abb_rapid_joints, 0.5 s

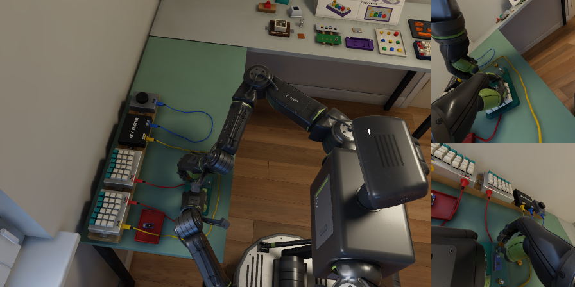R joints 92 39 -105 115 48 -87 109, 493 -165 51, 3 1 -100, 89 -45 2, 10, tips 15 33 125, 24 59 125, 6 59 126, -10 40 66, -21 39 60. L joints 45 11 -48 91 67 -75 -34, 442 -77 15, -1 -14 -99, -4 99 -13, 0, tips 33 -78 94, 28 -102 124, 6 -40 64, -10 -38 59, -22 -38 55. Torso joints 401. Base. Camera 379 390 1140, 3 -55 -84, -99 -12 4
T_ROB_R: MoveAbsJ [92.0,39.0,-105.0,115.0,48.0,-86.8,108.7], vmax, fine, tool0;
T_ROB_R: g_MoveTo 10.5;
T_ROB_R: Set_thumb [15.3,33.4,124.6];
T_ROB_R: Set_index [23.8,58.5,125.4];
T_ROB_R: Set_middle [6.3,59.3,126.0];
T_ROB_R: Set_ring [-10.1,40.2,65.8];
T_ROB_R: Set_little [-21.1,38.8,59.7];
T_ROB_L: MoveAbsJ [45.2,11.0,-48.1,90.6,67.3,-75.2,-33.5], vmax, fine, tool0;
T_ROB_L: g_MoveTo 0.0;
T_ROB_L: Set_thumb [33.1,-78.1,94.4];
T_ROB_L: Set_index [28.0,-102.4,123.8];
T_ROB_L: Set_middle [5.7,-40.1,64.4];
T_ROB_L: Set_ring [-10.1,-37.7,58.6];
T_ROB_L: Set_little [-22.2,-37.8,54.5];
Set_torso [400.5];
Set_base [0.0,0.0,0.0];

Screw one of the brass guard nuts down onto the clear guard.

T_ROB_R: MoveAbsJ [92.0,38.9,-105.1,115.1,47.8,-87.1,108.7], vmax, fine, tool0;
T_ROB_R: g_MoveTo 17.5;
T_ROB_R: Set_thumb [14.4,28.5,123.9];
T_ROB_R: Set_index [23.8,64.5,125.4];
T_ROB_R: Set_middle [5.5,62.0,123.0];
T_ROB_R: Set_ring [-10.1,40.3,65.7];
T_ROB_R: Set_little [-21.0,39.5,59.9];
T_ROB_L: MoveAbsJ [47.3,11.2,-48.9,91.9,66.3,-78.3,-30.9], vmax, fine, tool0;
T_ROB_L: Set_thumb [33.0,-78.9,94.5];
T_ROB_L: Set_index [27.0,-97.8,124.6];
T_ROB_L: Set_ring [-10.2,-37.6,58.9];
T_ROB_L: Set_little [-22.0,-37.9,54.4];
